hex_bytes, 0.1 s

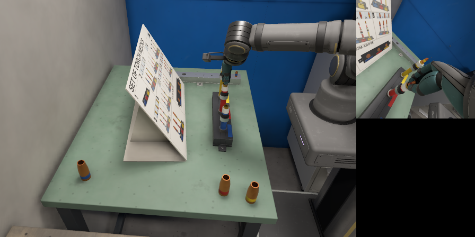R 151 458 734, 0 100 0, 15 0 99, 1, tips 13 32 104, 20 47 106, 6 46 106. Base. Camera 627, 0 64 77, 100 0 0

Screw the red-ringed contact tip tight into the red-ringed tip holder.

8008008007FD800972FFF800800800800800800800800800800800800
